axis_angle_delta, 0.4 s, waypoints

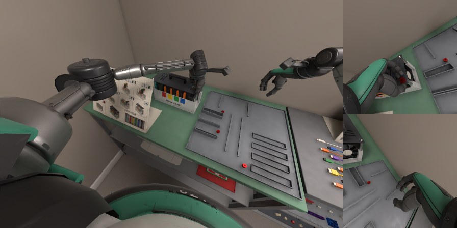R 609 -274 236, 0 -1 -100, 96 27 -1, 28, tips 15 25 124, 24 68 125, 7 68 125, -10 40 66, -21 39 60. L 594 29 185, 0 0 -100, -100 -2 0, 24, tips 15 -27 124, 23 -67 125, 7 -66 125, -10 -40 64, -21 -39 58. Base. Head 17 49. Camera 85 23 572, 61 19 -77, 28 -96 -1

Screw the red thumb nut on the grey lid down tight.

right position: 0.0 0.0 0.0; thumb: 0.0 0.0 0.0; index: 0.0 -0.1 0.0; middle: 0.0 0.0 0.0; ring: 0.0 0.0 0.0; little: 0.0 0.0 0.0
left position: 0.1 0.0 -0.1; rotation: 0.01 0.01 1.00 52.0; gripper: 1.6; thumb: 0.0 -0.5 0.0; index: 0.0 0.4 0.0; middle: 0.0 0.5 0.0; ring: 0.0 0.0 0.1; little: 0.0 0.0 0.2
base: 0.0 0.0 0.0
head: 0.0 -0.1
